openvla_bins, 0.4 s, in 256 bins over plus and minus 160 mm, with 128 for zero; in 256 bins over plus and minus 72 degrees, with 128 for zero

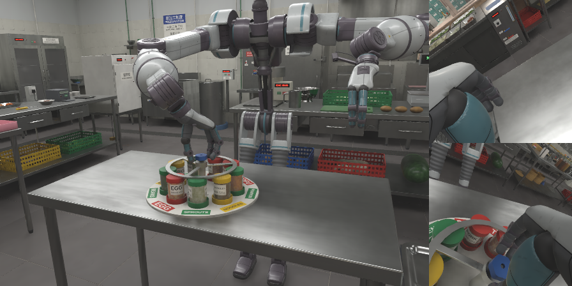R -45 41 1088, 5 97 24, 85 -17 51, 50, tips 21 23 153, 30 93 155, 6 93 154. L 434 -75 1013, 3 97 25, 38 -24 89, 75, tips 21 -11 153, 30 -105 155, 6 -106 155. Base. Camera 445, -3 -97 -25

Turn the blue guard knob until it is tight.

128 128 128 126 55 109 107 128 128 128 128 128 128 128 128 128 128 128 128 128 128 128 161 128 128 128 128 128 128 128 128 128 128 128 128
